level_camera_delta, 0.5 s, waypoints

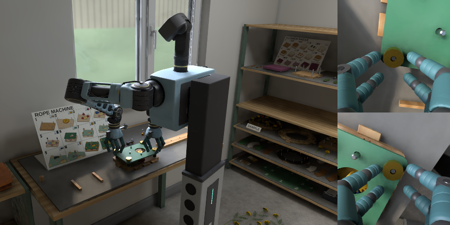R -52 743 1451, 0 100 0, 91 0 -42, 36, tips 19 -26 131, 19 26 131, -19 23 130, -19 -23 130. L -257 743 1425, 0 100 0, 78 0 -62, 36, tips 18 26 131, 19 -26 131, -19 -23 131, -19 23 131. Base. Camera 820, 1 34 94, 100 -4 0

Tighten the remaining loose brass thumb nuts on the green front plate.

R518500504500360500499t500500500i500500500m500502501r500498501 L518501499500360500499t500499500i500500500m500498500r500502500 B500500500
